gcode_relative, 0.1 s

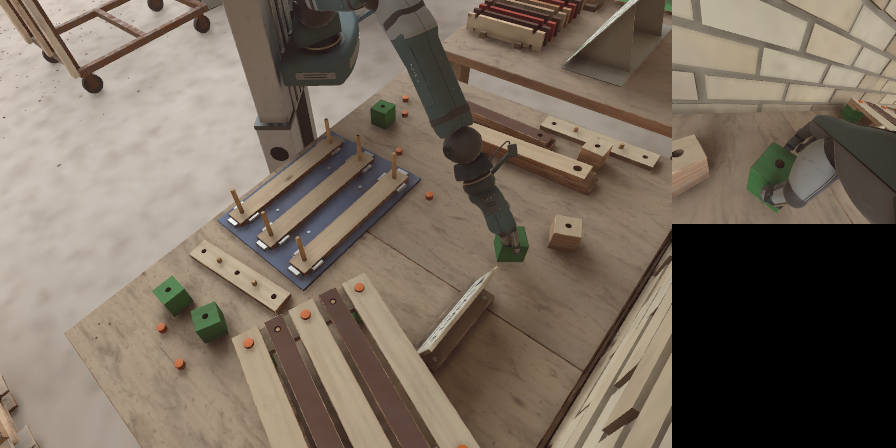R 552 -542 939, 40 8 -91, 20 -98 1, 33, tips 15 13 124, 15 79 125, 6 44 63. Base. Camera 351 -1151 1738, -18 61 -77, 98 15 -12

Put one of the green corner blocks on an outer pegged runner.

G91 G1 X0.4 Y0.2 Z1.7 A0.0 B0.0 C0.0 S18.1
